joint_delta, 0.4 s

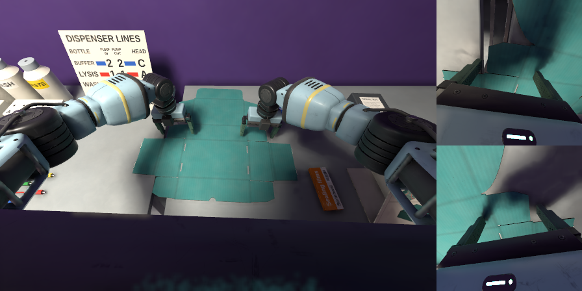R joints 89 16 -90 53 81 -72 39, 600 -134 17, 1 7 -100, -1 -100 -7, 110. L joints 88 22 -86 56 81 -73 33, 600 180 23, -1 -10 -99, -2 -99 10, 110. Torso joints 465. Base. Head 2 56. Camera 147 3 591, 56 2 -83, 4 -100 0

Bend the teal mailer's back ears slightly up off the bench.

R493493501483498507491501 L496494501487499504493500 B500500500
